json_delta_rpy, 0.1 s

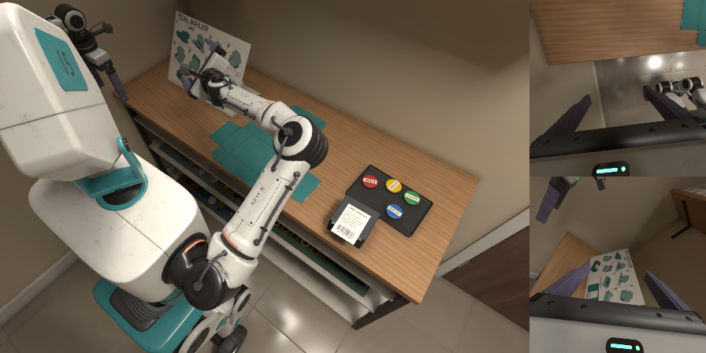R 524 244 1142, 47 84 -26, 74 -22 63, 128. L 345 529 1017, 0 0 -100, 0 -100 0, 128. Base. Camera -5 -419 1701, 44 34 -83, 59 -81 -2

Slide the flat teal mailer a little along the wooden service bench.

{"right": {"position": {"x": 6.8, "y": -17.4, "z": -19.2}, "rotation": {"roll": 0.5, "pitch": 8.0, "yaw": -7.9}}}
